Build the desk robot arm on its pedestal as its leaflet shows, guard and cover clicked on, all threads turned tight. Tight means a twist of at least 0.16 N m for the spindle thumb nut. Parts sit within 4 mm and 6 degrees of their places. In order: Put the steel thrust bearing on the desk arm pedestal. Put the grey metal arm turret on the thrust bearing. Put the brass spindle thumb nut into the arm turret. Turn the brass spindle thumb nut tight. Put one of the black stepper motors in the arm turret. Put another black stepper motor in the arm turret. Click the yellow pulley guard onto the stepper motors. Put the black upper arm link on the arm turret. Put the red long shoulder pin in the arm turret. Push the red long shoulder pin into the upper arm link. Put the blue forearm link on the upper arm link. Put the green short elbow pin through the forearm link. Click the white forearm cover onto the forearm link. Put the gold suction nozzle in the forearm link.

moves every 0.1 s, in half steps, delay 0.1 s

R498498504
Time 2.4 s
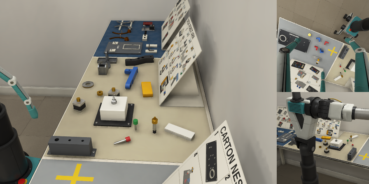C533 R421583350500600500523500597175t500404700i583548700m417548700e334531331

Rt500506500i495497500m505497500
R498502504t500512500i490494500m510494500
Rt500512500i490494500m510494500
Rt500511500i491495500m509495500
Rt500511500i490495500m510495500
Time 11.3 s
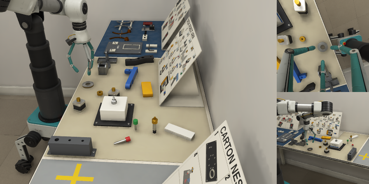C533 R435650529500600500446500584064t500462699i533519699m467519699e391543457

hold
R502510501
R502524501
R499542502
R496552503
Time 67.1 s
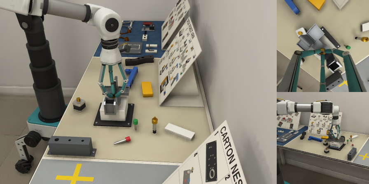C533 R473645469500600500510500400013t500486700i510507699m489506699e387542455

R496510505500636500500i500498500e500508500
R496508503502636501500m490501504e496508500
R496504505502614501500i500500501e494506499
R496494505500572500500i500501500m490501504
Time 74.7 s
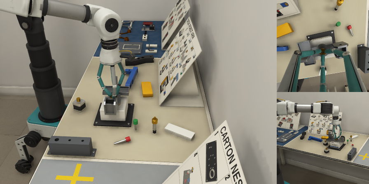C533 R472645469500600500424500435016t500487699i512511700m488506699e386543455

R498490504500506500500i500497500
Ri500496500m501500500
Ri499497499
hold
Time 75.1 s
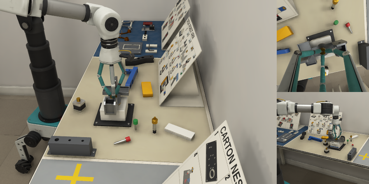C533 R472645469500600500422500437015t500487699i512507700m487507700e386543455

Rm501500499
R496496503500478500500
R496496503500436500500
R498496504500398500500e502498501
R499498502500376500500
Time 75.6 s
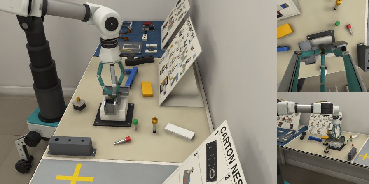C533 R472644469500600500436500423014t500487699i511507699m488507700e386543455

R499496502500368500500
R499498502500366500500e502496501
R498498504500366500500
R498498504500366500500
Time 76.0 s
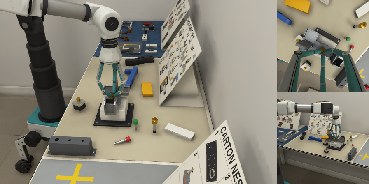C533 R472644469500600500507500400014t500487699i511507699m488507700e386542455

R498498504500366500500e502498501
R497496501500366500500
R499496502500366500500
R498498504500366500500e500498500
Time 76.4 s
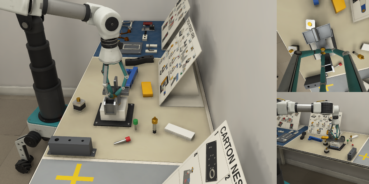C533 R472644469500600500569500427014t500487699i511507699m488507700e386542455

R498498504500368500500
R499498502500368500500
R499496502500366500500e502496501
R497496501500366500500
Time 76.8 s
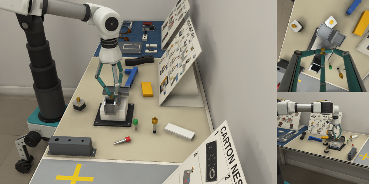C533 R472644469500600500600500506014t500487699i511507699m488507700e386541455

R498496504500366500500
R498498504500366500500
R498498504500366500500e500498500
R499496502500366500500
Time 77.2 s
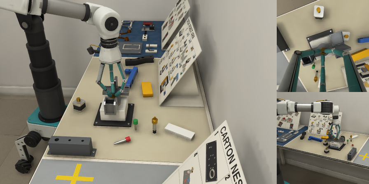C533 R472644469500600500566500575014t500487699i511507699m488507700e386541455

R499496502500366500500
R498498504500366500500e502496501
R497498501500368500500
R499496502500368500500
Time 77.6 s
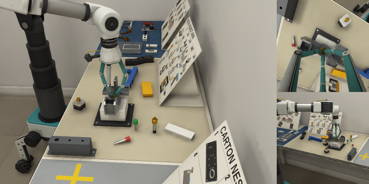C533 R472644469500600500504500600014t500487699i511507699m488507700e386541455

R499496502501366498500e500496500
R498496504501366498500
R498496504499366497500
R496498503498366499500
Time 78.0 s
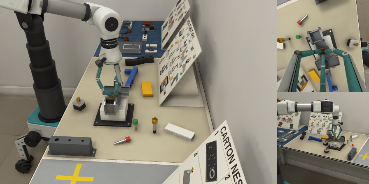C533 R472644469500600501426500567014t500487699i511507699m488507700e386540455

R497498501498366499500e502496501
R499498502500366500500
R499502502500390500500
R498514504500432500500
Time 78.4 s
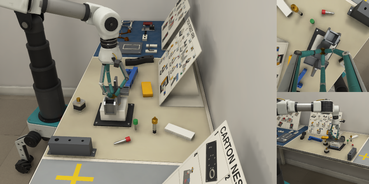C533 R472644469500600500400500496014t500487699i511507699m488507700e387539455

R498516504500492500500
R498510504500554500500
R497510501500600500500e500506500
R497508501500622500500t500499501m499498501e498504499
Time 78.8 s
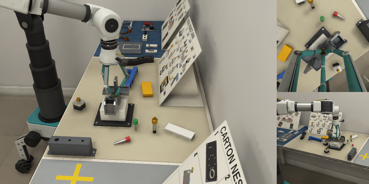C533 R472646469500600501400500494014t500488699i512507699m489508699e387540455

R497508501500630500500e498504499
R497508501499632502500e502506501
R497510501499634502500i499499500e504508502
R497510501499634502500t500498501m498497501e504508502
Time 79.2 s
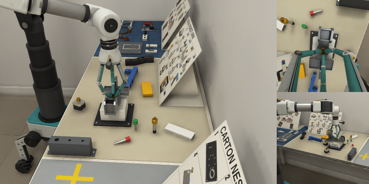C533 R472646469501600501422500562014t500488699i512507699m490508699e387540455

R497510501499632502500e502510501
R497510501500632500500m498496502e500506500
R497510501500632500500
R497510501500634500500t500498502m497496502
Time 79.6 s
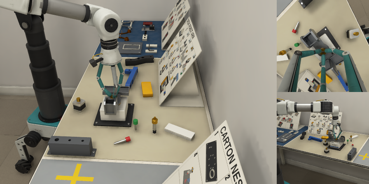C533 R472646469501600500486500599014t500487699i513507700m490508699e387541455

R496510498501634503500
R496510498501632503500t500498501i497500499m496496501e504506502
R496512500502632501500m495496501
R496512500500632500500
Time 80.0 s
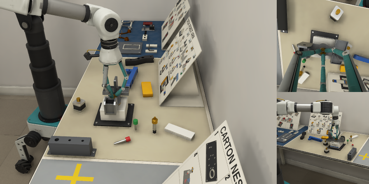C533 R472645469500600500558500581013t500487700i513507700m490507700e387541455

R496510500500634500500m495497501
R496510500502634501500e502506501
R496506500502610501500m495498501
R495494502502570501500i501500501m495499501
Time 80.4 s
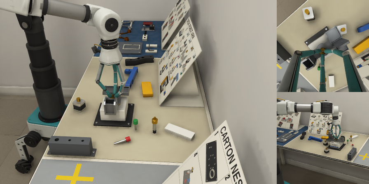C533 R473646469500600500598500519012t500486700i510506699m489505700e387542455

R495490502
Rm498501500
Rt500501500m502503500
Rt500501499m503503499
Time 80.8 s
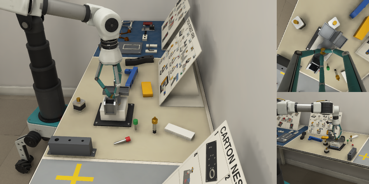C533 R472645469500600500600500498016t500485700i511507700m485504700e386541455

Rm503502499
Rt500501499
R498496504498494499500
R498496504498458499500
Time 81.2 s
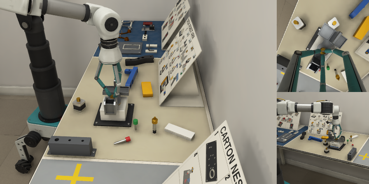C533 R472645469500600500600500498014t500487699i511507700m489507699e386541455

R498496504500418500500
R499496502500388500500e500498500
R497498501500376500500
R497498501500374500500
